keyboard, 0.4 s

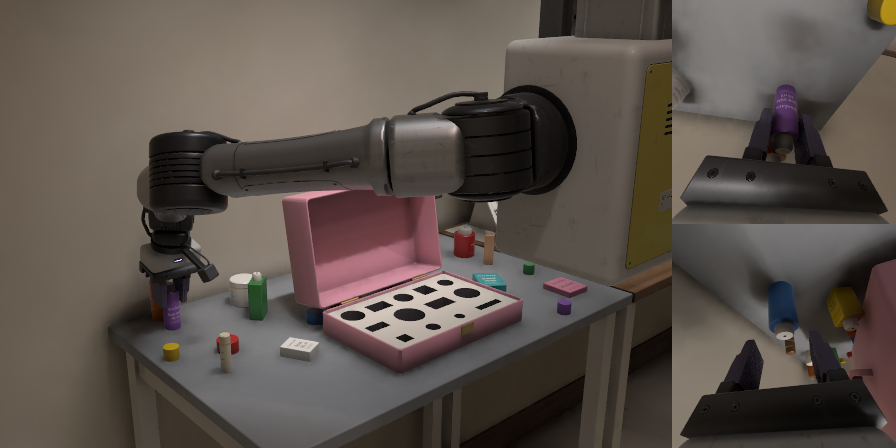R 90 465 1560, -40 90 -18, 41 0 -91, 58. L -308 516 1253, -13 98 17, -77 1 -63, 30. Base. Camera 580, 0 29 96, 100 1 0

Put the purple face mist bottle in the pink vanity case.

L> d2 r11 s2 x9
